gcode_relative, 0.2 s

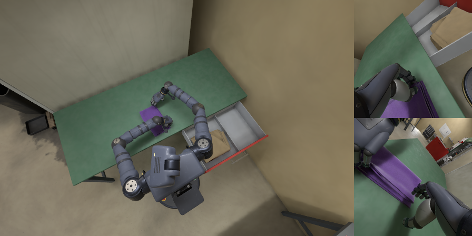R 638 -180 898, 12 3 -99, -8 100 2, 68, tips 15 5 124, 21 88 125, 4 88 125, -12 89 121, -27 91 109. L 423 -158 857, -2 11 -99, -10 99 11, 3, tips 16 -40 123, 21 -58 126, 4 -57 125, -13 -53 122, -28 -55 109. Base. Camera -20 26 2183, 33 -20 -92, -50 -87 1

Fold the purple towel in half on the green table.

T1 G91 G1 X0.0 Y0.0 Z0.0 A0.0 B0.0 C0.0 S68.5
T2 G91 G1 X1.0 Y-1.6 Z1.3 A0.0 B0.0 C0.0 S15.3
T2 M100 (thumb) -1.3 15.0 3.7
T2 M100 (index) 0.4 -11.0 1.6
T2 M100 (middle) -0.6 -7.7 1.1
T2 M100 (ring) 0.5 -4.8 -0.5
T2 M100 (little) 0.0 -5.8 0.0
